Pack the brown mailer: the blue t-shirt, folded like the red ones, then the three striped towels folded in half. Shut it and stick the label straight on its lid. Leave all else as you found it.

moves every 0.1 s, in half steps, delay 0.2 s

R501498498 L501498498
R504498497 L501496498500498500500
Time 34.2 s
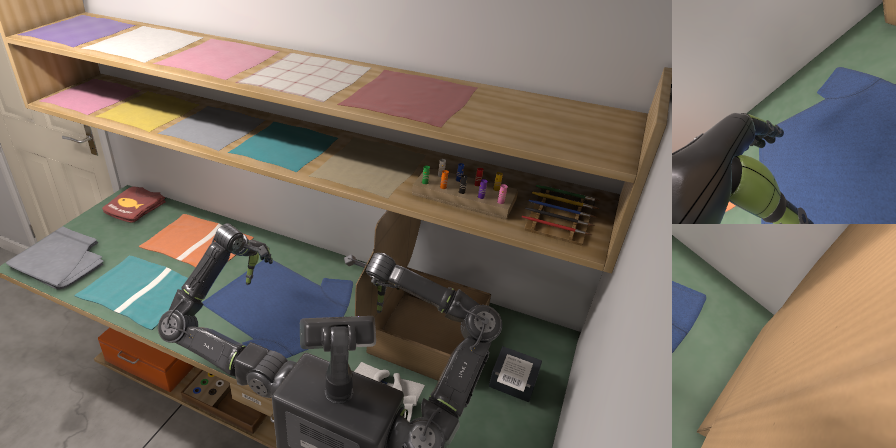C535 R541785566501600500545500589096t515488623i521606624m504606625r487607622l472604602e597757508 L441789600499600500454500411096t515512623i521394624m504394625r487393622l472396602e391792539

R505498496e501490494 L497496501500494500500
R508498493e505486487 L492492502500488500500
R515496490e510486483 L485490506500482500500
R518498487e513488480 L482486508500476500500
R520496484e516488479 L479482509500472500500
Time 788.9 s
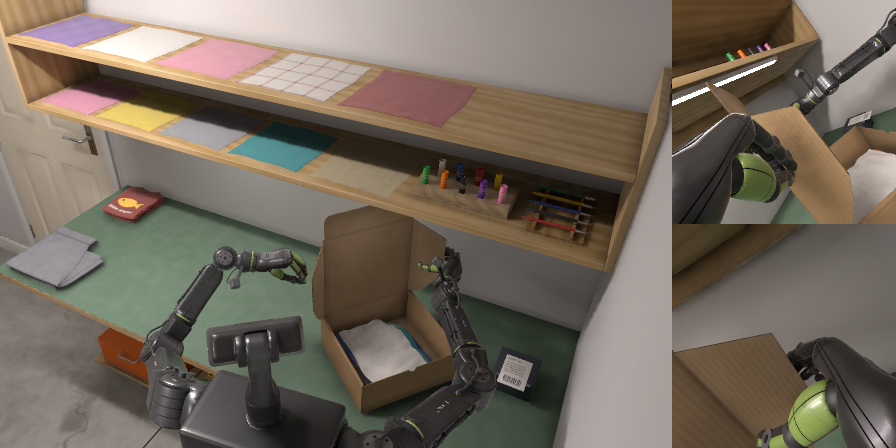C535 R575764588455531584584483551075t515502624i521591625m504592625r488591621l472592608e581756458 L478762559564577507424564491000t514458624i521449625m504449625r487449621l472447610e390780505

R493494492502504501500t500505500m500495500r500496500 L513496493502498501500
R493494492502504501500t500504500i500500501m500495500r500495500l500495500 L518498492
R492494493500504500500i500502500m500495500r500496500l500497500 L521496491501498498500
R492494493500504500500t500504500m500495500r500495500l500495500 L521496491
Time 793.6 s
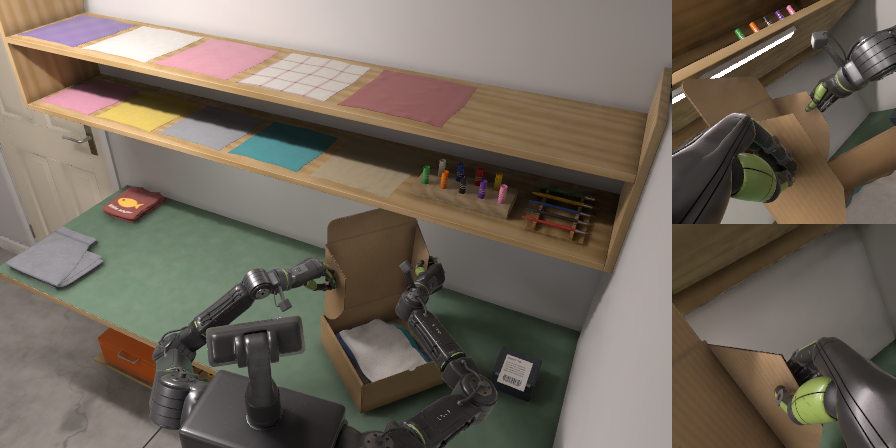C535 R565761576478530593594481528000t517550620i521566624m504562626r488566621l472573609e583763455 L499764552556576532433564462000t514458624i521449625m504450624r487449621l472447610e397784505

R505510478502500497500r500499500l500499500 L508510482
R507510479502500497500e511502483 L508510482
R508512477502500497500r500499500l501499500 L507510483
R507512479r500499500l501499500 L507510483
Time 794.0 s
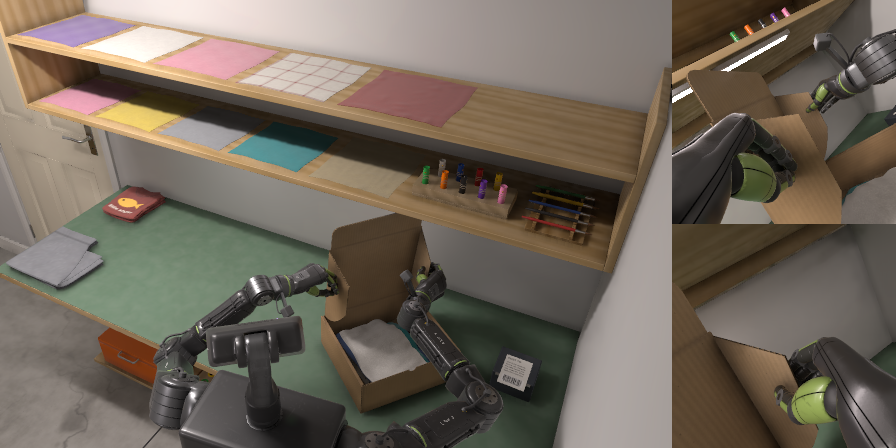C535 R566764572479529593593478528000t517550620i521566624m504561626r488565621l472572609e585765451 L501766548556576532433565462000t514458624i521449625m504450624r487449621l472447610e398787504

R507512479501498498500 L508512482
R507512479502498497500r500499500l500499500 L507512483
R506514481r500499500 L507512483
R506514481502500497500t500508496 L507512483
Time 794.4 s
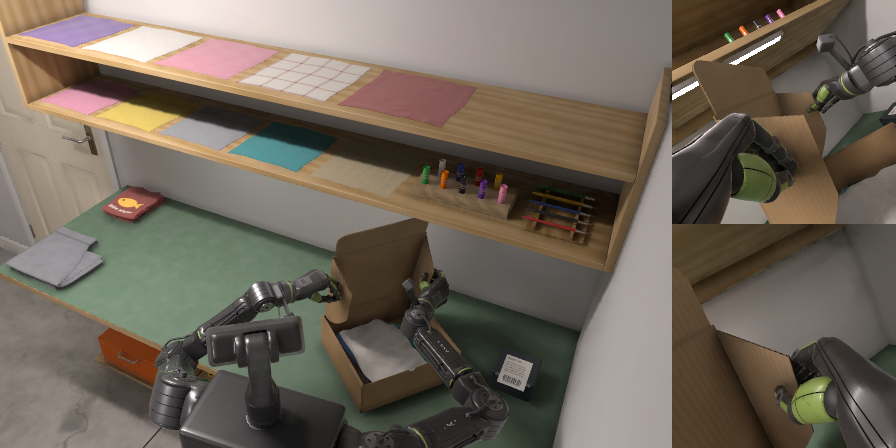C535 R568767568479528594593476528000t517550620i521566624m504560626r488564621l473571609e588767447 L502768545556576532433565463000t514458624i521449625m504450624r487449621l472447610e399789503

R506514481r500499500l500499500 L507514483
R506514481502500497500 L506514485
R505512482r500499500 L505512487
R506510485501498498500l500499500 L504510489
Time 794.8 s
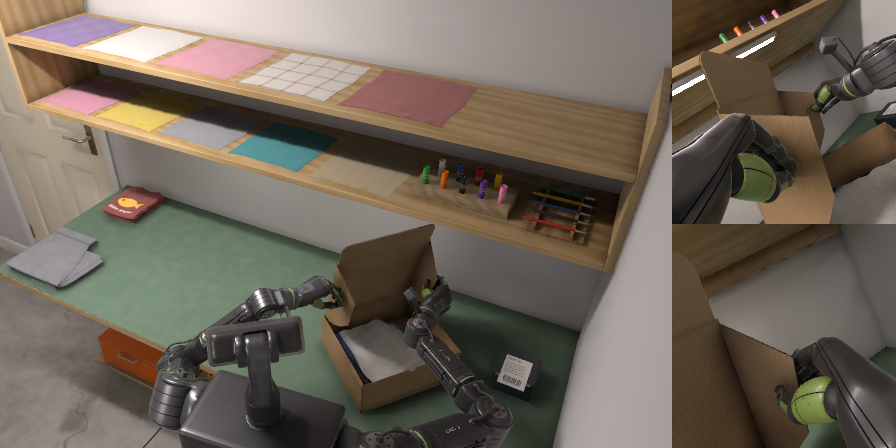C535 R569770565479527594592473528000t518550620i521566624m504560626r488563621l473570609e589769444 L504771541556576532433565463000t514458624i521449625m504450624r487449621l472447610e399791501

R504508489r500499500e501516489 L502508492
R502504492e497520494 L501506494
Rr500499500l500499500
R497498496t499507497
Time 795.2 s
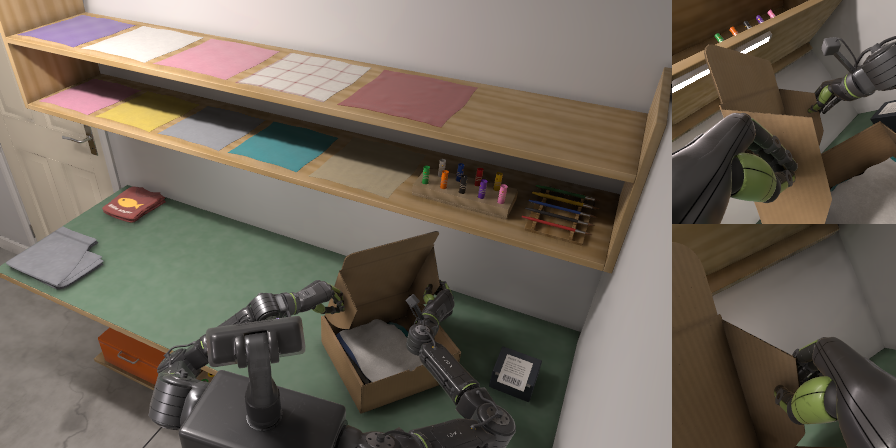C535 R571772563479527594592472529000t518551620i521566624m504560626r488562621l472570609e590772441 L505773539556576532433564463000t514458624i521449625m504450624r487449621l472447610e400793501

Rr500499500
Ri500497500l500499500
Rt499508496m500491496r500499500
R500500496501500498500l500499500 L501500498
R501502494i500496499r500499500l500499500 L502502497
R501506489499500497500 L502506492
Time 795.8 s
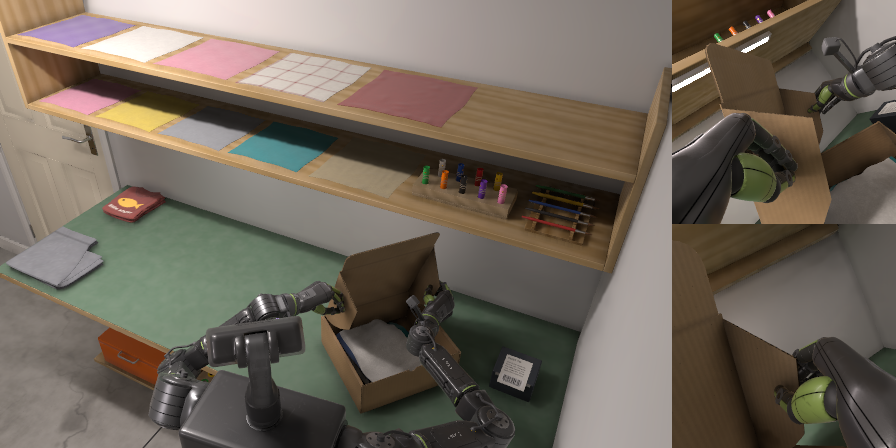C535 R571772563479527594592472529000t518551620i521567624m504560626r488560621l472568609e589772441 L505773539556576532433564463000t514458624i521449625m504450624r487449621l472447610e400793500

R502510488r500499500l500499500 L503510490
R503514486501500498500t498508496l500499500 L504514489
R504516484502500497500r500499500 L505514487
R505518482502500497500l500499500e498524483 L505516487
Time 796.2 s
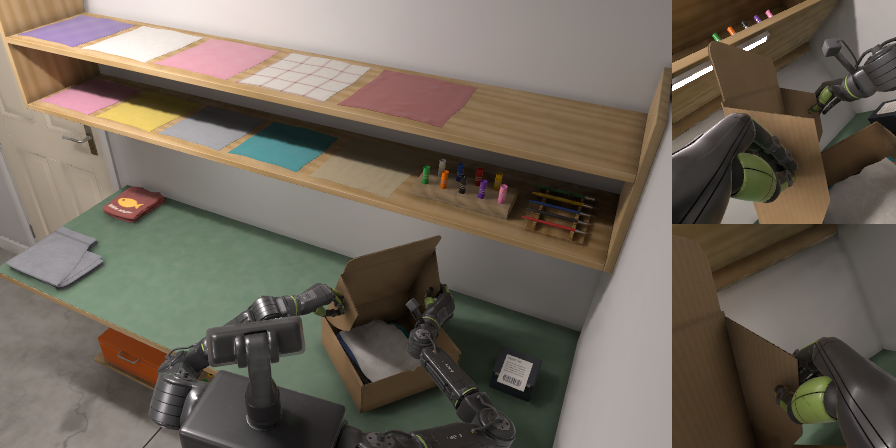C535 R571774561479527594591470528000t518551620i521567624m504560626r488559621l472567609e590773439 L506774538556576532433564463000t514458624i521449625m504450624r487449621l472447610e400795499

R504518484502500497500l500499500e496526482 L505516487t501496499
R504518484502498497500r500499500e498522483 L505516487
R504518484502498497500l501498500e497522485 L505516487
R504518484i500495499e495524484 L505518487
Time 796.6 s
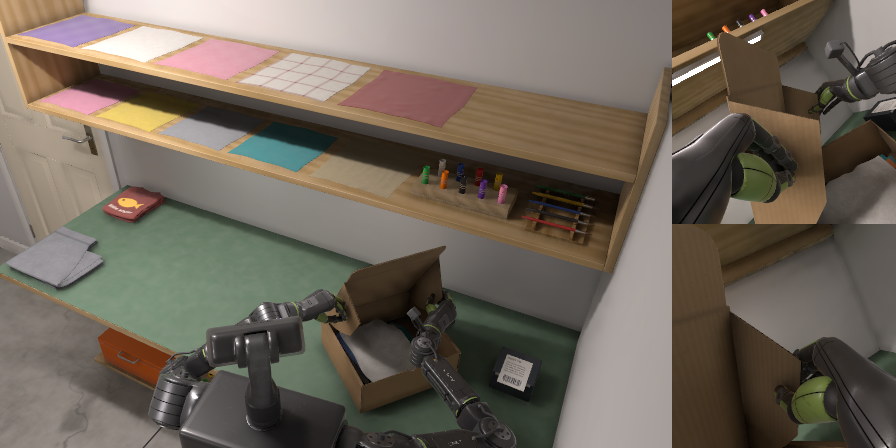C535 R573778558480526595590468528000t518551620i521567624m504559626r488559621l472566609e590778435 L507778535556577532433564463000t514458624i521449625m504450624r487449621l472447610e401797497

R503518486502500497500r500499500e494522485 L504516489
R503518486l500499500e494520485 L503518490
R503520486500500496500e494522485 L505518491
R502520488500500496500l500499500e493522487 L506518490500498500500
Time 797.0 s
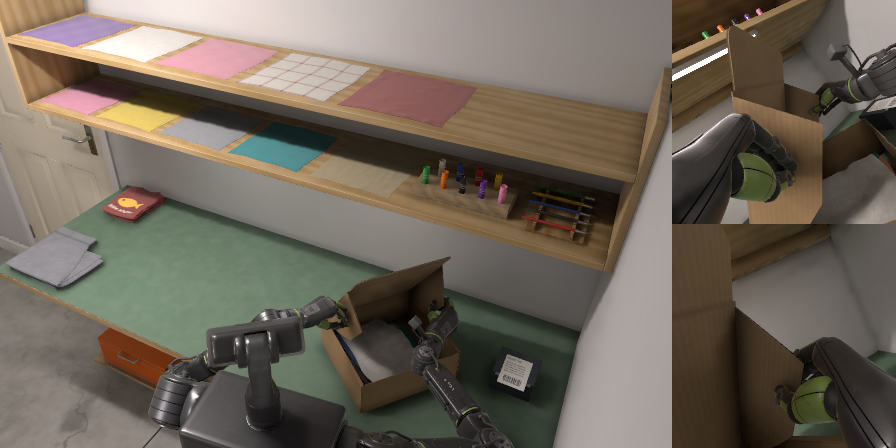C535 R574782556480525595589465528000t518551620i521567624m504559626r488558621l473565609e589782432 L508782532556577532433564463000t514458624i521449625m504450624r487449621l472447610e401800495

R502520488502500497500e492522486 L504518489
R502520488502498497500l500499500e492522486 L503518490
R503520490502498497500e491522488 L503518490
R503520490502500497500l500499500e490522490 L502518492
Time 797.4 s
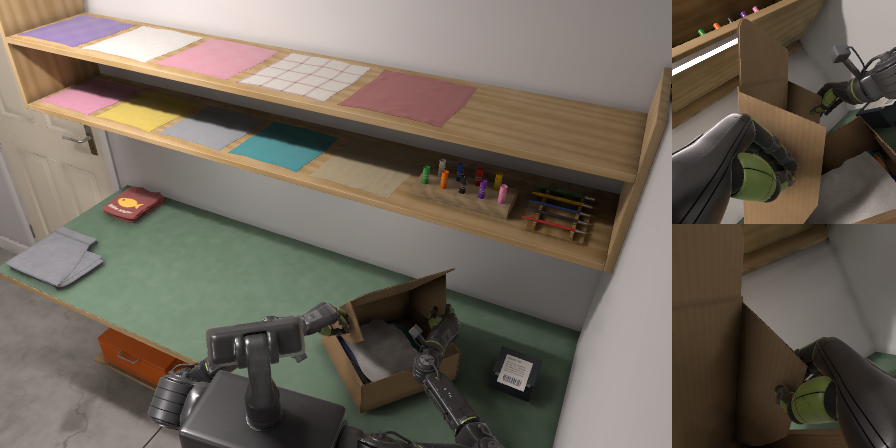C535 R575787553481524595588463528000t518551620i521567625m504558625r488557621l473564609e587787429 L509785530556576532434565462000t514458624i521449625m504450624r487449621l472447610e402803492

R500518491t497508496e489520491 L503516495
R499512493501500498500e489518491 L502512497
R500508496e491516495 L501508498
Re495510497
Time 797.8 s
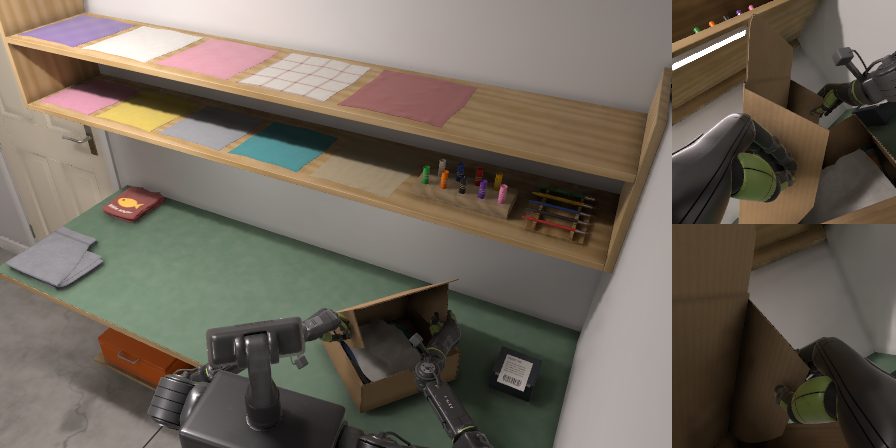C535 R576791552481524595588461527000t518551620i521568625m504558625r488557621l473563609e585791426 L510789528556576532434565463000t514458624i521449625m504450624r487449621l472447610e402805490

hold
hold
L492498498500502500500t500498499i500502499m500498500
L482496495499506502500t500502500i500498500m500496501r500496500l500496500
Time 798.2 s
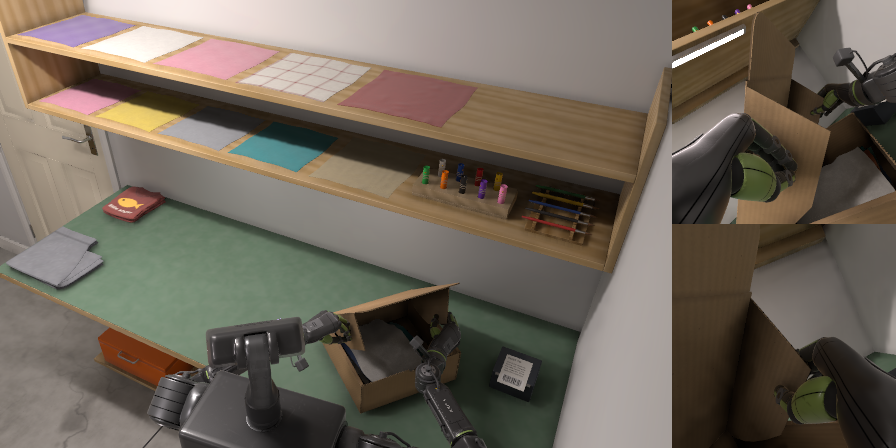C535 R576792552481523595588460527000t518551620i521568625m504558625r488557621l473563609e585792426 L510790528556576532434565463000t514458624i521449625m504450624r487449621l472447610e402805489

L464490487499510502500t500508500i500491501m500491501r500492500l500493500
L452484483500512500500i500492500r500492500l500492500
L458482481502516501500t500510501i500491500m500491501r500491500
L472478484505518503500m500495500l500494500
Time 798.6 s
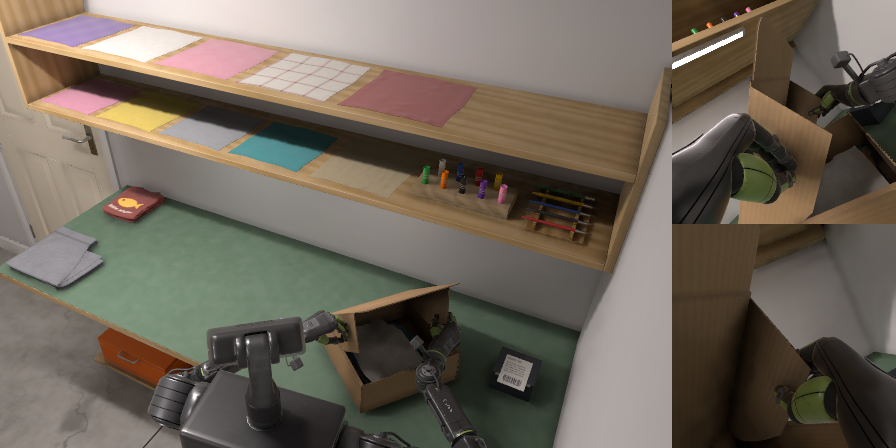C535 R576792552481523595588460527000t518551620i521568625m504558625r488557621l473563609e585792426 L505789526557577529431564466003t514462624i521444626m504444625r487444621l472442609e393801490

L486472488510518508500t501507500i500494500m500494500r500494500l500493500
L494468490511520509500t501504500m500495500r500495500l500493500
L498462492511520509500t501505500i500495500m500494500r500495500l500494500
L498460492511520509500t501504500i500495500m500495500r500495500l500495500
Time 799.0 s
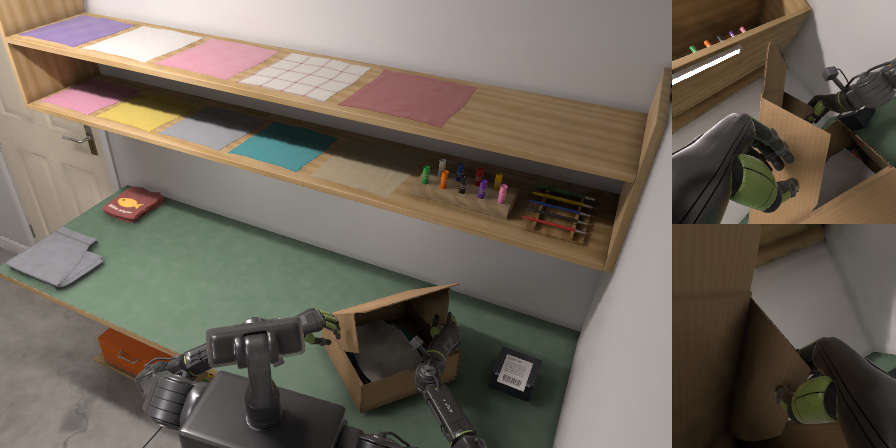C535 R576792552481523595588460527000t518551620i521568625m504558625r488557621l473563609e585792426 L500784523558577526426563478019t514471624i521436625m504437625r487436621l472434610e386792495

L498458492513520510500t500505500i500495500m500495500r500495500l500495500
L497458494513518510500t500505500i500495500m500496500r500496500l501495500
L497456494511518509500t500505500i500495500m500496500r500496500l501495500
L498456495511520509500t500505500i500495500m500495500r500495500l500495500
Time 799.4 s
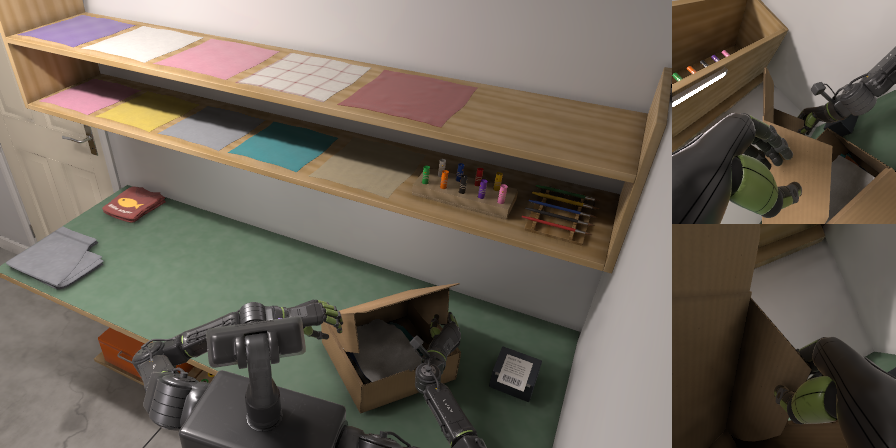C535 R576792552481523595588460527000t518551620i521568625m504558625r488557621l473563609e585792426 L500775522556579524419559495030t515476624i521430625m504430625r487430621l472428610e385781502

L500458496511520509500t500505500i500496500m500495500r500495500l500496500
L500460496513518510500t500505500i500496500m500495500r500495500l500496500
L500462496514518508500t500505500i500496500m500496500r500496500l500496500
L500464496512520507500t500505500i500495500m500495500r500495500l500495500
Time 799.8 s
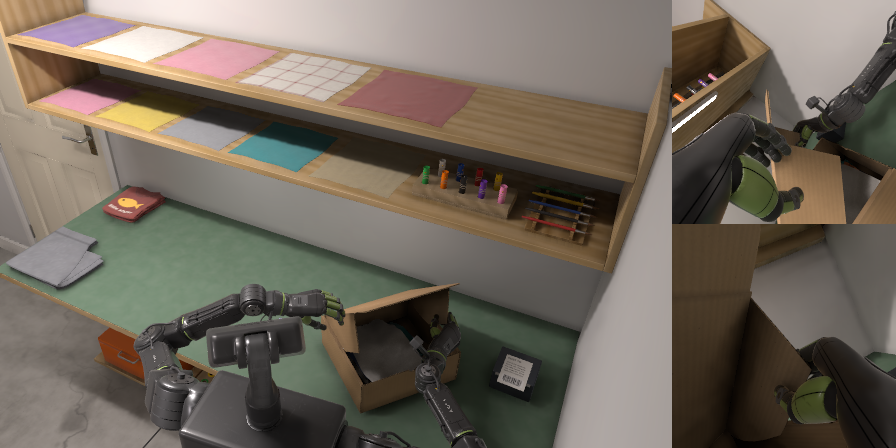C535 R576792552481523595588460527000t518551620i521568625m504558625r488557621l473563609e585792426 L500766522554581523416553511042t515481624i521425625m504424625r487424621l472422610e388773507

Rt496509496i500494499l500499500 L499468497510520506500t500504500i500495500m500496500r500496500l500496500
L500472500510520506500t500505500i499495500m500495500r500495500l500496500
L503472504511520504500t500504500i499496500m500496500r500496500l500496500
L507470508511520504500t500505500i500496500m500495500r500495500l500496500
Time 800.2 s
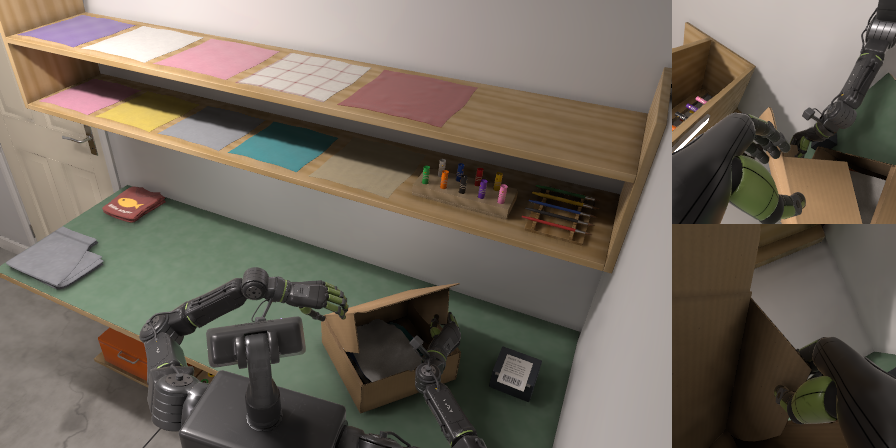C535 R576792552481523595588460527000t517551620i521568625m504558625r488557621l473562609e585792426 L500759521553582523416547528053t515487624i522419626m504419625r487419621l472416610e392768511

L508472514511520504500t500505500i500496500m500496500r500496500l500496499
L511472517511520504500t501505500i500495500m500495500r500495500l500496499
L513474518511520504500t501505500i500495500m500496500r500496500l500497499
L513476521510520503500t500505500i500495500m500495500r500495500l500494498
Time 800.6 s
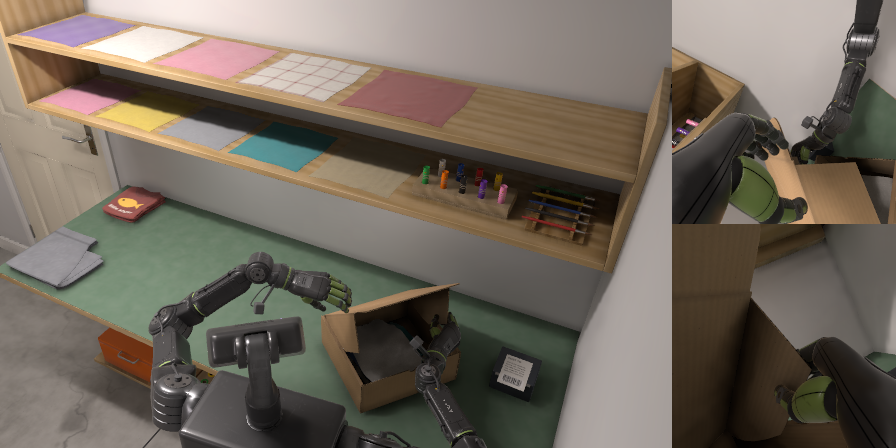C535 R576792552481523595588460527000t517551620i521568625m504558625r488557621l473562609e585792426 L502753524554582521420541544064t514492624i521414626m504414625r487413621l472412610e399764514

L516478525510522503500t500505500i500496500m500496500r500496500
L518480526511522504500t500505500i500495500m500495500r500495500l500495498
L519484524511520504500t500504500i500496500m500496500r500496500
L519488524511520504500t500505500i500495500m500494500r501494500l500495498
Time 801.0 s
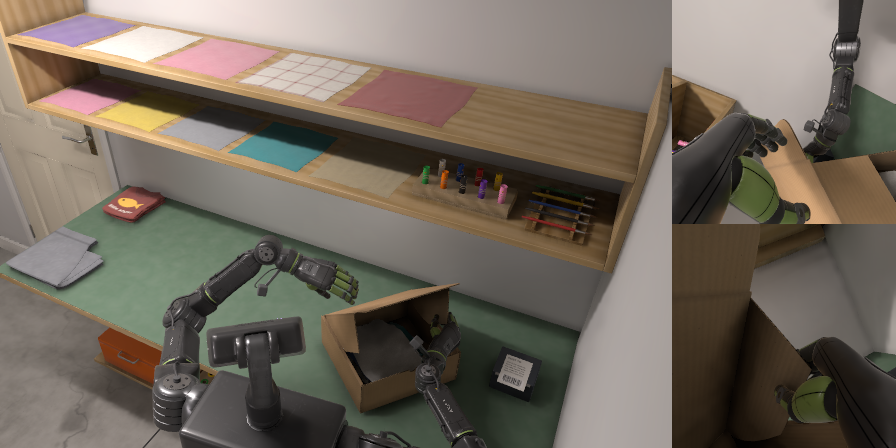C535 R576792552481523595588460527000t517551620i521568625m504558625r488557621l473562609e585792426 L506748529555582518428535560075t515498624i521408626m504408625r487408622l472406608e409760517

L521492523510518503500t500504500i500496500m500496500
L524496523510516503500t500505500i500495500m500494500r500494500l500496498
L535498519510514503500t500504500
L546500516509512500500t500505500i500496500m500495500r500495500l500496498
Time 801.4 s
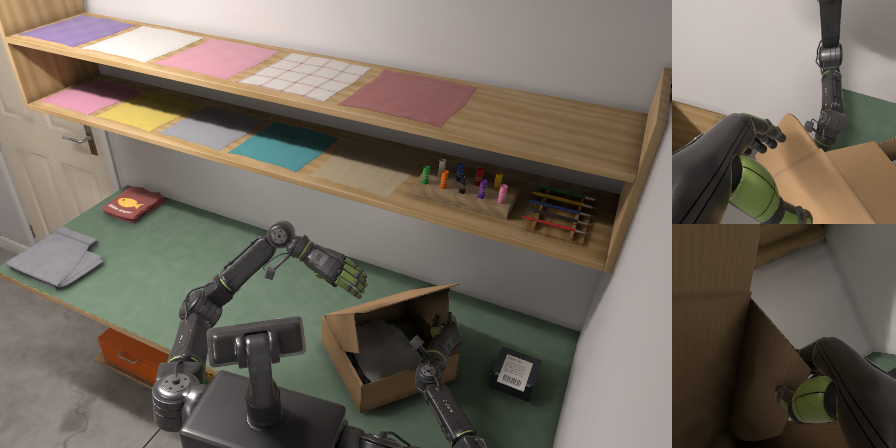C535 R576792552481523595588460527000t517551620i521568625m504558625r488557621l473562609e585792426 L510746535555582517437528572087t515504624i521402626m504402625r488402622l472402606e419755519

L558506514509510500500i500497500
L567508512508510502500t500505499i500495499m500495500r500495500l500495497
L568510510508510502500
L560508508506508501500
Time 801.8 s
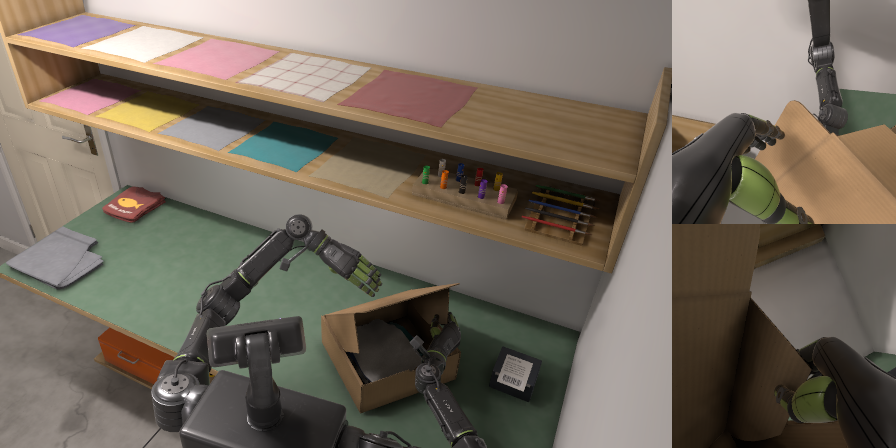C535 R576792552481523595588460527000t517551620i521568625m504558625r488557621l473562609e585792426 L522747539555582516443522579096t515509624i521397625m504397625r488396622l472398604e433750518

L540506506504504500500
L521504503503502499500
L506500501
hold
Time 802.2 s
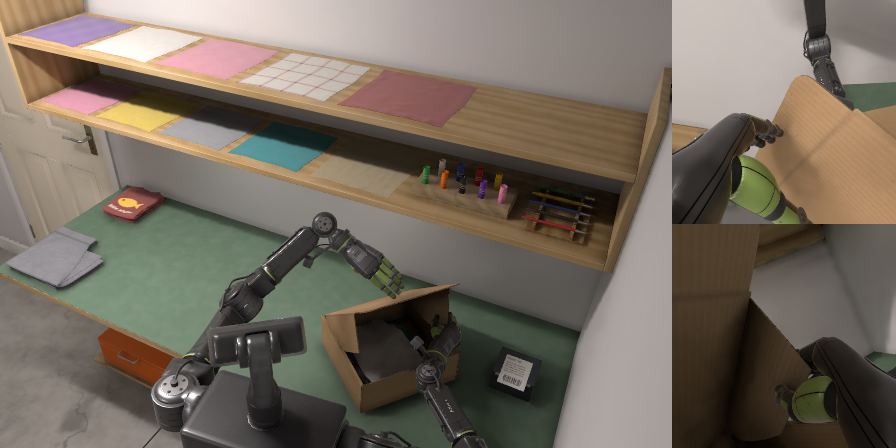C535 R576792552481523595588460527000t517551620i521568625m504558625r488557621l473562609e585792426 L534750541555582516448519583096t515513623i521394624m504394626r487393622l473397603e444746515

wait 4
Rt495509495l500499500
hold
hold
hold
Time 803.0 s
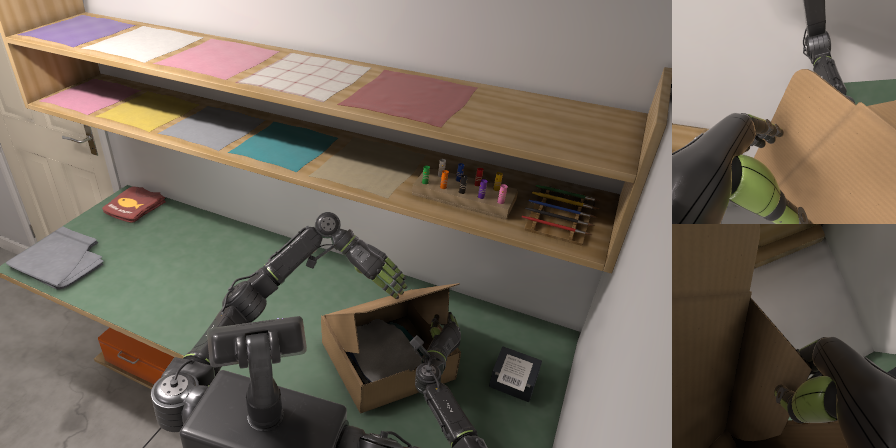C535 R576792552481523595588460527000t517551620i521568625m504558625r488557621l473561609e585792426 L534750541556581517448519583096t515513623i521394624m504394626r487393622l473397603e445746515

L497500496
L499504493
L500508491e496502503
L501508489
L501508487
L502512485
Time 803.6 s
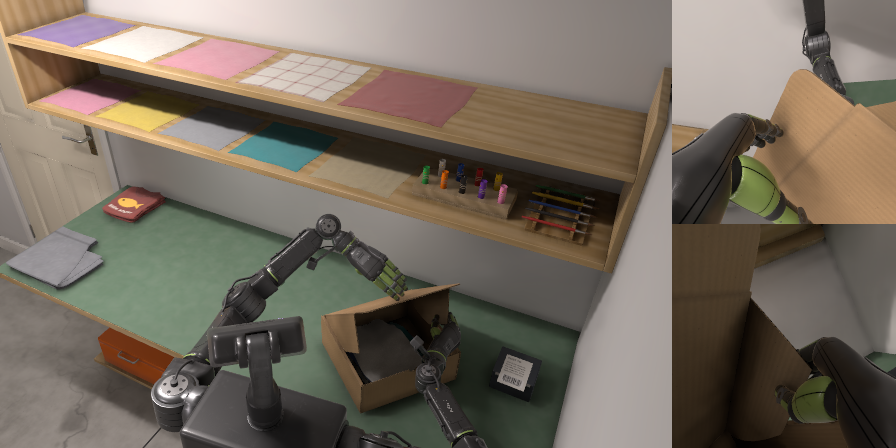C535 R576792552481523595588460527000t517551620i521568625m504558625r488557621l473561609e585792426 L535751540556581517448519583096t515513623i521394624m504394626r487393622l473397603e444747515

L503512486
L502512488
L501514487
L501516489502500501500
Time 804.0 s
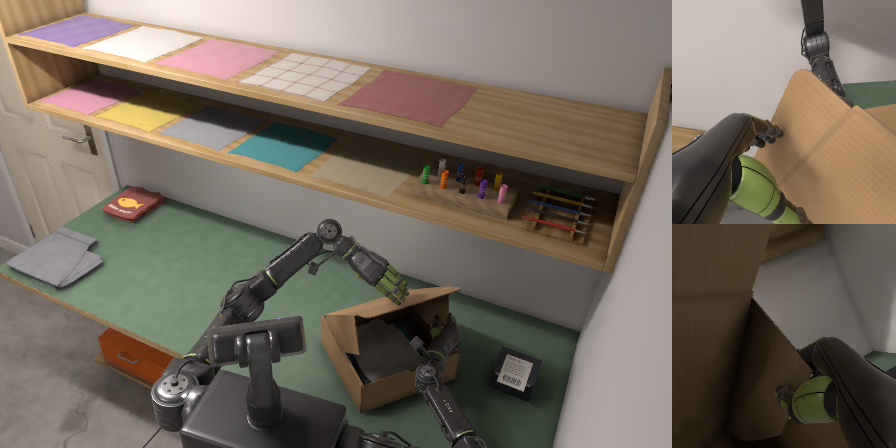C535 R576793552481524595588461528000t516551620i520568625m504558625r488557621l473561609e585792426 L536754538556581516448519583096t515513623i520394624m504394626r487393622l473397603e443749516

Rm501494498 L500518491i502501500
L502518492i502502501
Rt497511494 L501520494i502503501
L501520494i502504502
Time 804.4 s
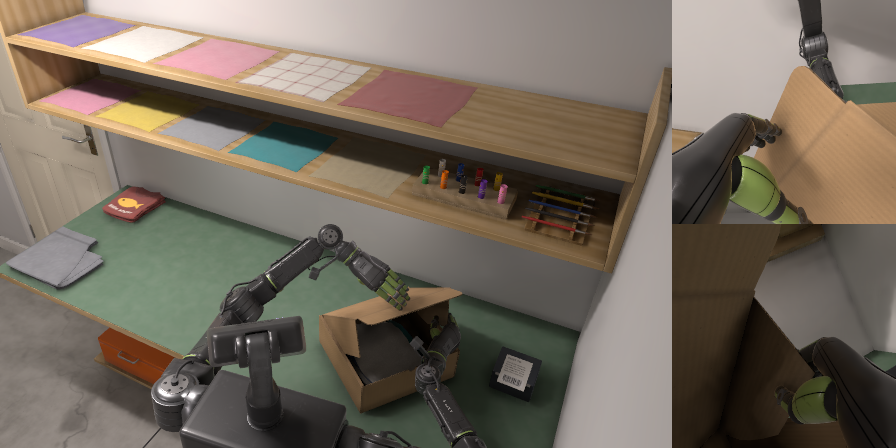C535 R576792552480523595588461528000t516550621i520567625m504558626r488557621l473561609e585792426 L537756536556581516448520583096t515513623i520391623m504394626r487393622l473397603e442752516

L499522497i502506502
Rt499512494i501497500 L499520497i502506502
L498520499
L498522499i501505502l499499499
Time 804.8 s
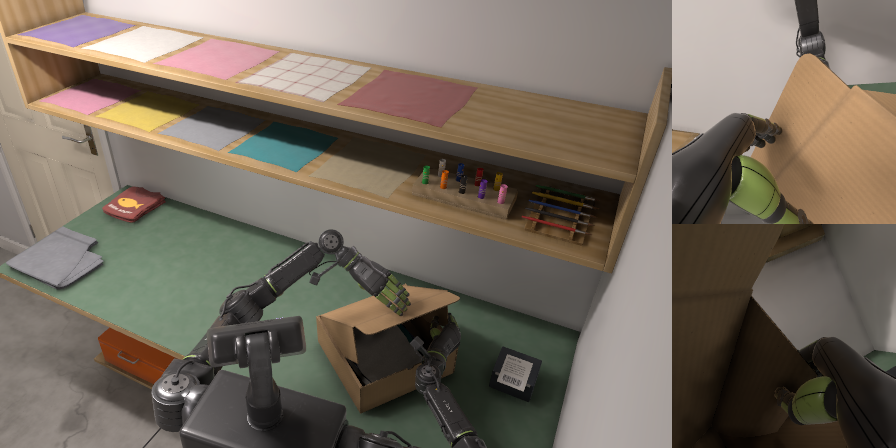C535 R576792552480523595588461528000t515549621i521565624m504559627r488557621l473561609e585792426 L537760535556581516448520583096t515512623i521392623m504394626r487393622l473397603e442755516

Rt500513494m500491496r500499500l500499500 L498522499
L497522501i501508502
L497522505
Rt503515493 L496524507i501510503
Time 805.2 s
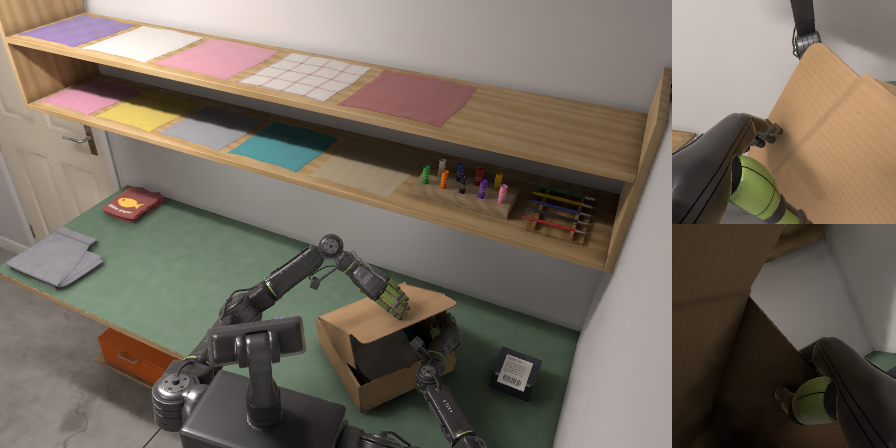C535 R576792552480523595588460528000t514549621i521565625m504559627r488558621l473560609e585792426 L537764535556581515449520583096t515512623i521391623m504394626r487393622l473399604e441757515

L495524509i502511503
Rt505516492l498499500 L494524510i502513504
L494526510i503516505
Rt507517492l497499500 L494524510i503518505
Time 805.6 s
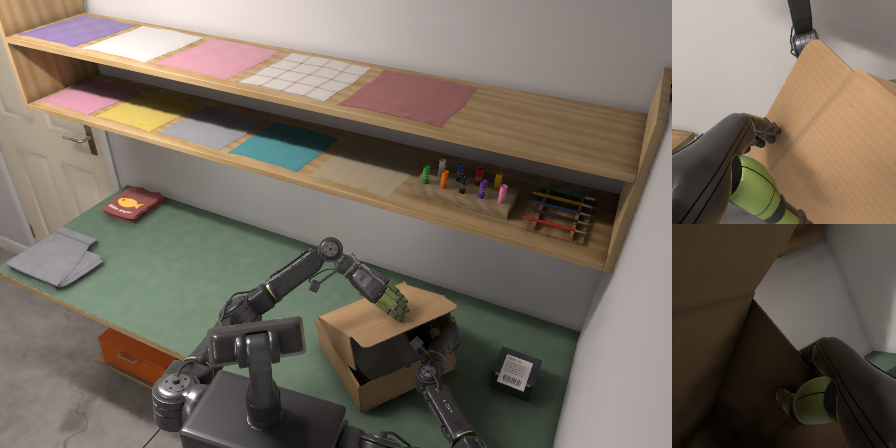C535 R576792551480524595588460528000t512548621i521565625m504559627r488557621l474560609e585792426 L537767536557581515449521583096t515512623i519391622m504394626r487393622l473399604e441759515

Rt507514494i499500500l497499500 L494522510i504517505
Rt508516493i499499500l496499500 L493518508
Rt507514494 L495514504i505512503
Rt506512495i500501500l496500500 L496512503
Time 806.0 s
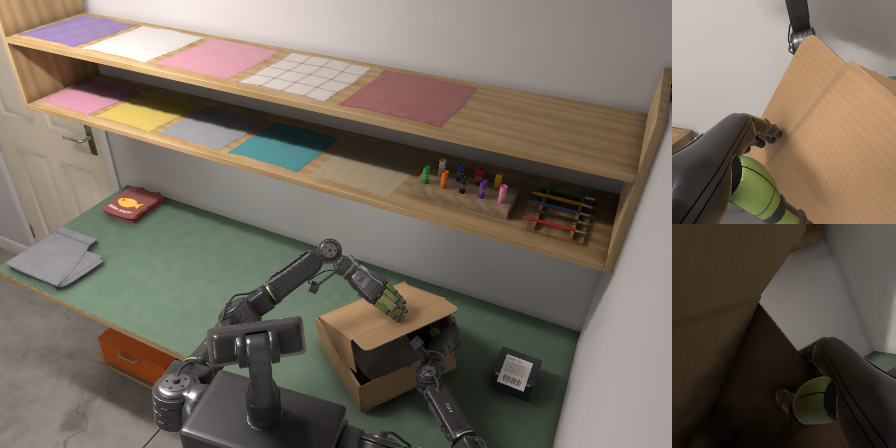C535 R576792552481524595587460528000t513548621i521565625m504559627r488557621l474561609e585792426 L536769538557581515449521583096t515512623i519398625m504394626r487393622l473399604e441760515

Rt506514493i500500499
Rt506516492i500498499m501491496
Rt506517491l496499500 Li504508502
Rm501490495
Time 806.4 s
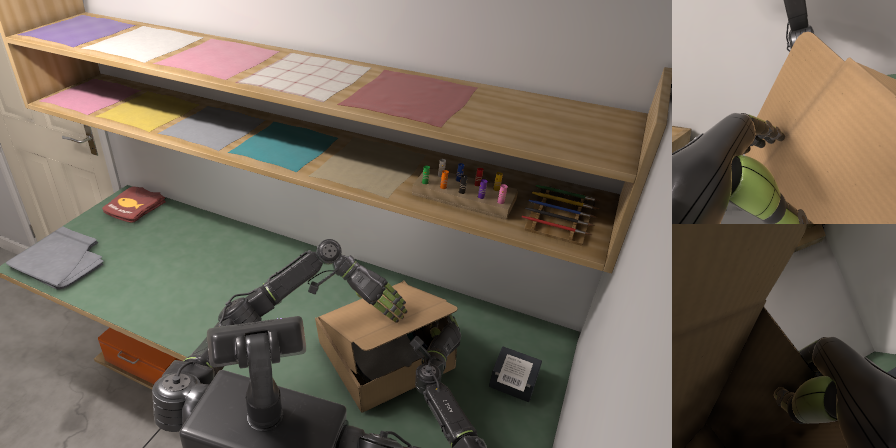C535 R576792552481524595587460528000t515549622i520565624m504559627r488557621l473561610e585792426 L536770538557581515448521583096t515513623i521401626m504394626r487393622l473399604e441760515

hold
hold
Li504507501
Li504506501
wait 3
R497496498
R498500499r499500500e491512500
R498506499e487518499
R500510500e485518498 Li503507502
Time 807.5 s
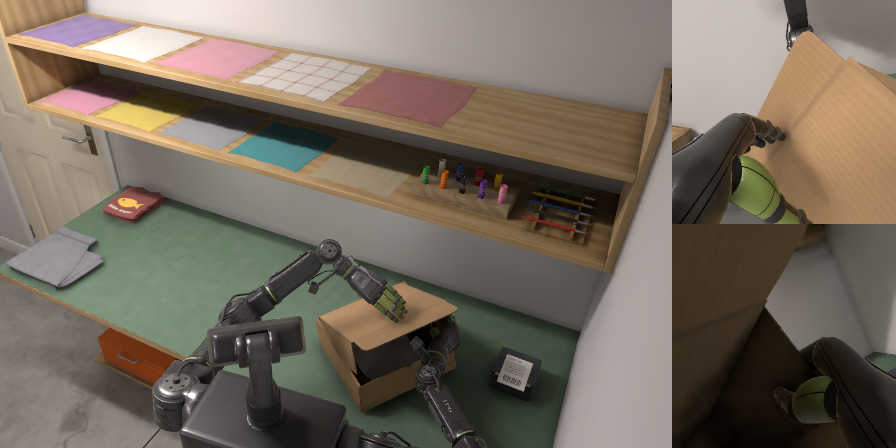C535 R576792552481524595587460528000t516549621i520565624m504559626r488557621l473561610e584793426 L536770539557581515448520583096t515513623i521401626m504394626r487393622l473399604e441760515

R498514499m500489495r501498499l495499500e484518500
R498514499e484518500
R498512499e484518500 Li502501500
R498504499t504514493i500498500m501490495l497500500e486516501 Li502499499
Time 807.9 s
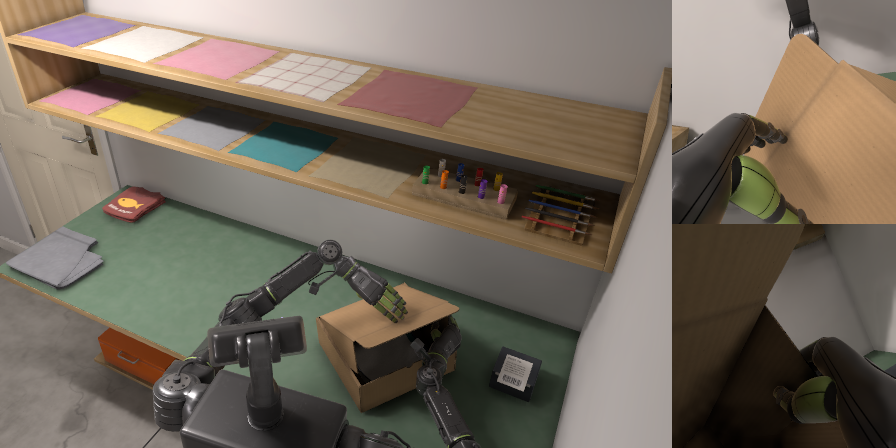C535 R577796552480524595587460528000t517550621i520565624m504558626r488557621l471561610e581797425 L536771539556581516448519583096t515513623i522406628m504394626r487393622l473399604e441760515

R498502499t503511495i500499500m501491495r500501500l498500500 Li502497499
R499502502t502507497i501500500m501493497 Li502496499
R501498503t500503499i500499500m500498499r500500501l499500500
R502498501t500499500i500501500m500501500r500501500l500501500 Li503496499
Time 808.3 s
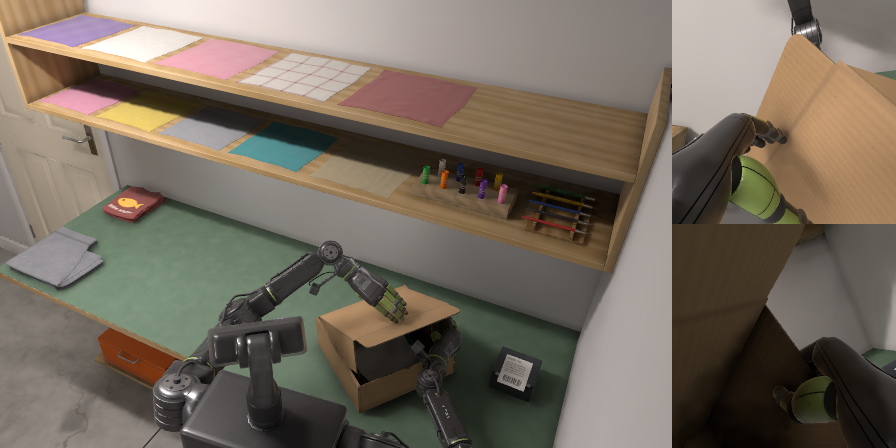C535 R577797552480524595587460528000t517549622i521565625m504558626r488557621l471561610e580799425 L536771539555581517447519583096t515513623i521405627m504394626r487393622l473399604e441760515

R503498502t500498500i499503500m499504500r500503500l500503500 Li503496499
R503498502t500501499i500501500m500501500r500500499l500501500
R502494501t500499499i500502500m500502500r500502500l500502500
R498496499t499492501i500506500m500507500r500506500l500507499 Li500498500
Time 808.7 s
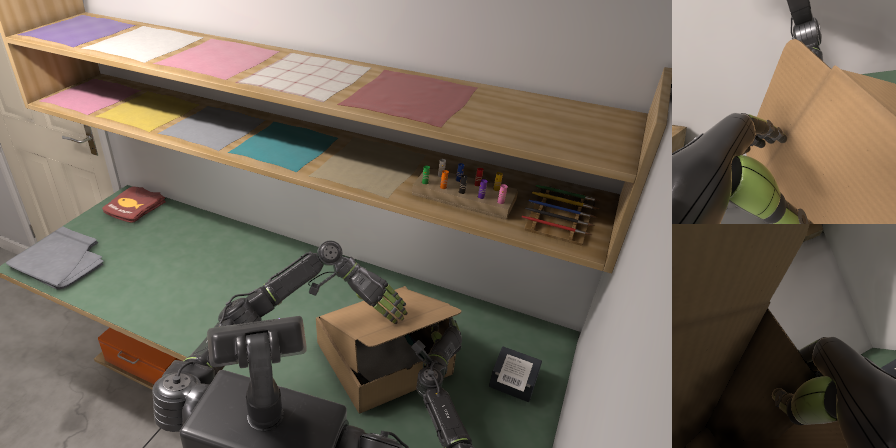C535 R578797553481524595588460528002t517547622i520568625m503561626r488559621l471563610e580799425 L536771539555582517447518583096t515513623i523403626m504394626r487393622l472399604e441760515

R500496500t499481502i500512500m500509499r500510501l501508499 Li500499500
Rt499484502i501510500m500505499r500507501l501506500
R502496497t499484502i501509501m500506500r500508500l501506500 Li499501500
R505498491500502500500t499488501i500504500m500506500r500507500l501506500
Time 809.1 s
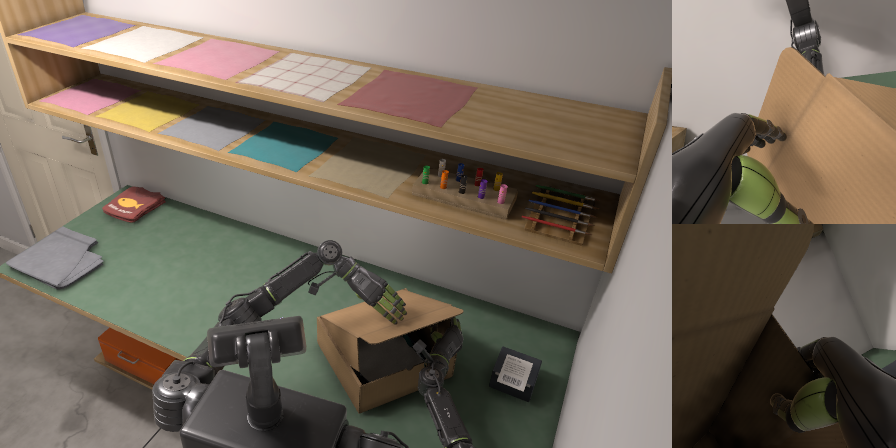C535 R578797553481523595588460528025t516533623i521578625m503568625r488567622l472570609e580799425 L536771539555582517448518583096t515513623i522402626m504394626r487393622l472399604e441760515

R511498483499504502500t499490501i500500501m500506500r500507500l500506500 Li499502501
R516496479499504502500t500491500i500499500m501506500r500507500l500506500 Li499494499
R519494474499504502500t500494500i500496500 Li499492498
R520494468498504503500t500493500i500499500m500506500r500506500l500505500
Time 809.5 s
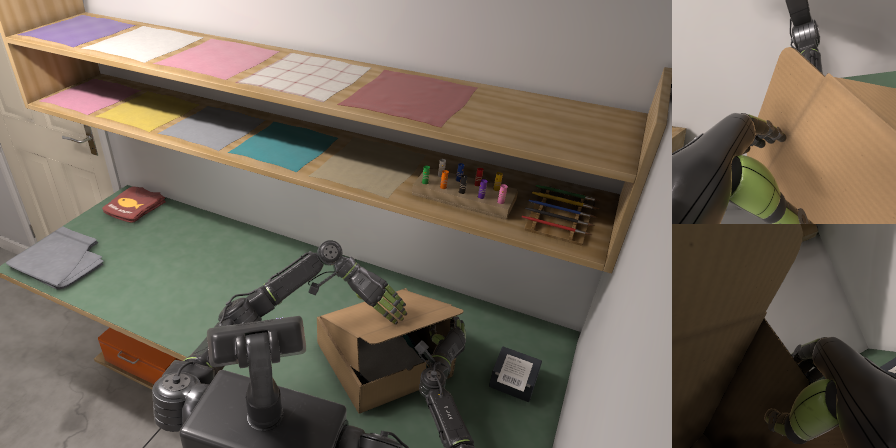C535 R581796550482524596588461526042t515520624i521581626m504574625r488575622l472577609e581798423 L536771539555582517448518583096t515513623i521402626m504394626r487393622l472398604e441760515

R521492466498506503500m500504500
R521492466499506502500t500495500i500504500m500505500r500505500l500505500e516488475
R518494467497506501500t500496500m500504500r500504500l500504500e515486476
R517492466497508501500t500495500i500505500m500505500r500505500l500505500e515486476
